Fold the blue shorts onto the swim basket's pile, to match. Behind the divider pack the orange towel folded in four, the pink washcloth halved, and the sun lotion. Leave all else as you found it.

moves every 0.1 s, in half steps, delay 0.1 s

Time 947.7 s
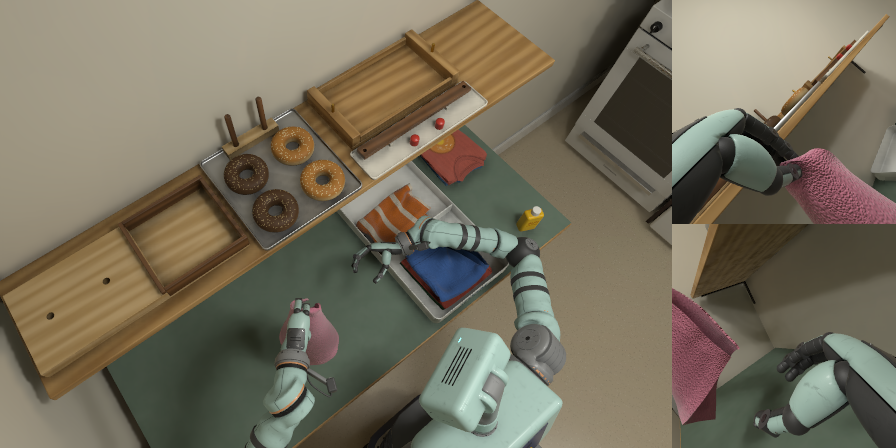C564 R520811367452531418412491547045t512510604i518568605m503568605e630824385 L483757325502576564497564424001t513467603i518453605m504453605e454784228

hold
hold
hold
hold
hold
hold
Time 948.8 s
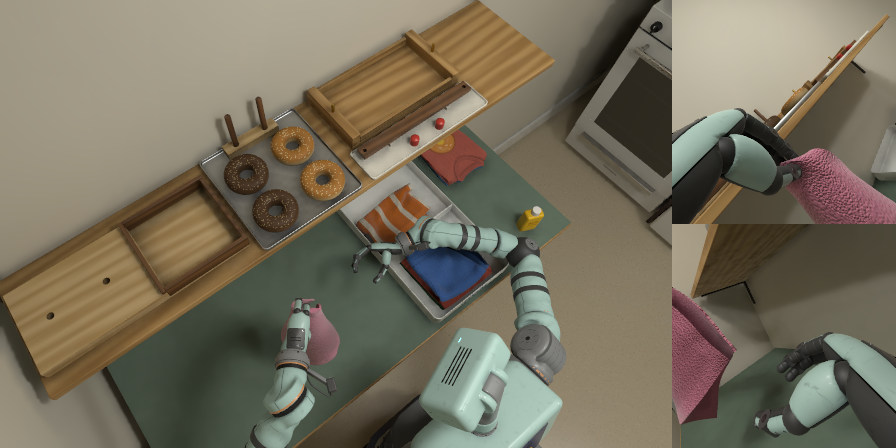C564 R520811367452531418412491547045t512510604i518568605m503568605e630824385 L483757325502576564497564424001t513467603i518453605m504453605e454784228

L502496499503508497500
L502498499508516493500
Re494502500 L499498498512518492500e492538507
L499496498513518494500
L502496499513518494500
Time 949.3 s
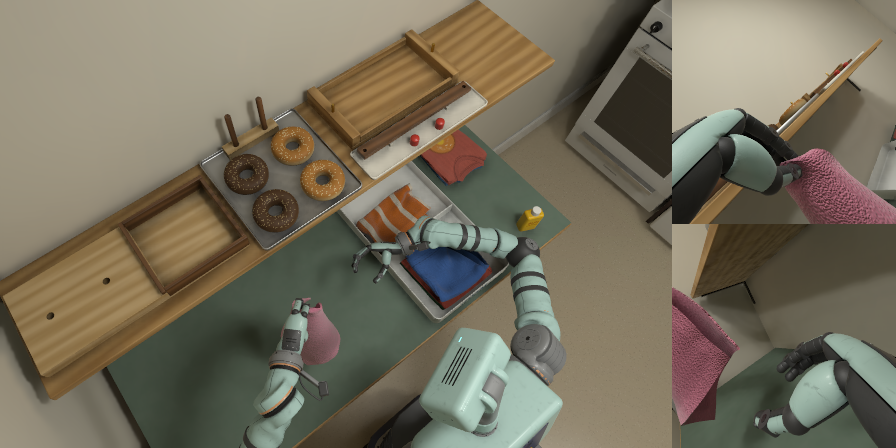C564 R520811367452531418412491547045t512510604i518568605m503568605e630824385 L483756326515571569491571430001t513467603i518453605m504453605e453790229

L504498499512518492500
L502498499510516492500
L500496500511516494500
L502496499513518494500
L502498499512518492500
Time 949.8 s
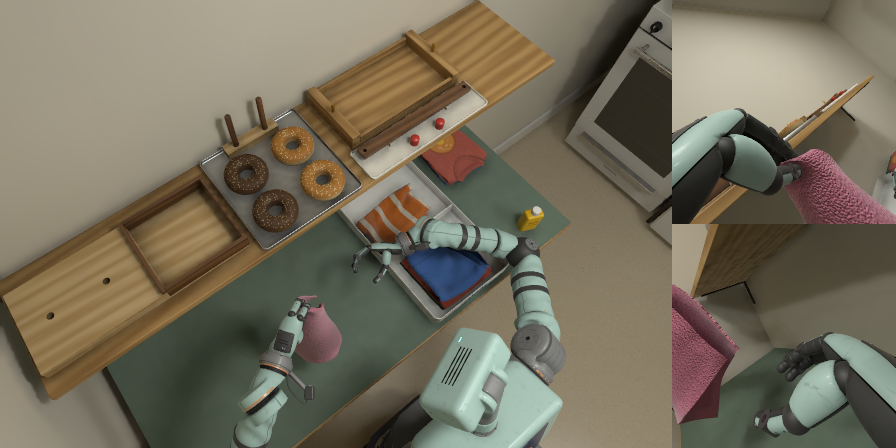C564 R520811367452531418412491547045t512510604i518568605m503568605e630824385 L483756326529562573485578439001t513467603i518453605m504453605e451799232

L502498499512518492500
L502496499513518494500
L502496499511518494500
L502498499510518492500
L502498499512518492500
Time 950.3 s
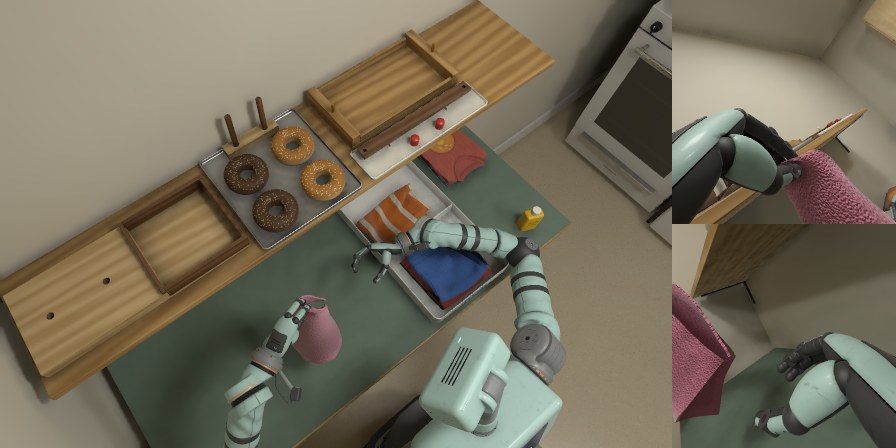C564 R520811367452531418412491547045t512510604i518568605m503568605e630824385 L484755326545552573481585451001t513467603i518453605m504453605e451810241

L502498499512516492500
L503498501511516494500
L503496501513518494500
L504496499512518492500t501485494
L502496499510518492500
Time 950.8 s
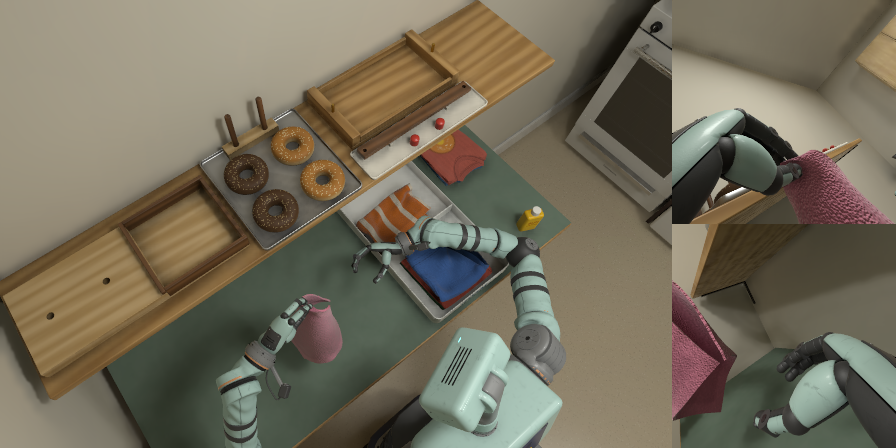C564 R520811367452531418412491547045t512510604i518568605m503568605e631824385 L484755326562538569481592466000t514466603i517453605m504453605e454821252

L503498501511518494500
L503498501513516494500
L502496499507510496500
hold
hold
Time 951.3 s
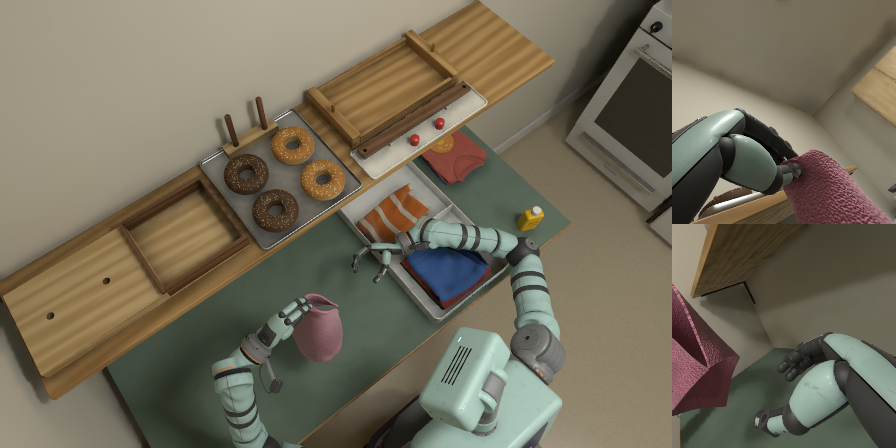C564 R520811367452531418412491547045t512510604i518568605m503568605e631824385 L484755327571531564481595475000t514466603i517453605m504453605e456825259

L503498497
hold
hold
hold
hold
